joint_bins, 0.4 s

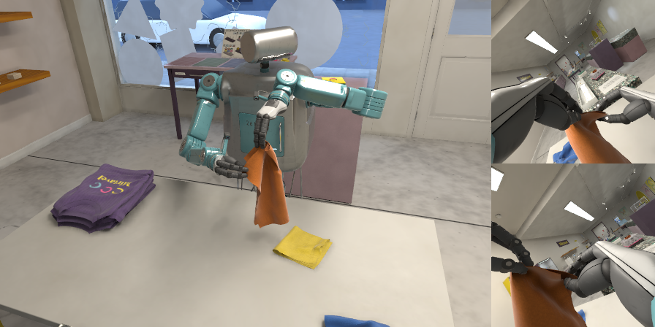R joints 54 5 -44 83 16 -13 95, 629 107 1110, 20 98 0, 93 -19 30, 1, tips 16 41 122, 21 55 124, 4 58 124. L joints 111 41 -78 115 47 -82 76, 582 137 1178, 44 -8 -90, -90 -4 -44, 0, tips 15 -45 122, 22 -53 125, 5 -54 124. Torso joints 278. Base. Camera 1458 420 1618, -82 -31 -48, -33 94 -4

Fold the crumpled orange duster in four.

128 128 128 128 128 128 128 0 131 147 119 127 116 123 129 122 125 128 128 128 128 128 128 128 0 128 128 128 128 128 128 128 128 128 128 128 128 128
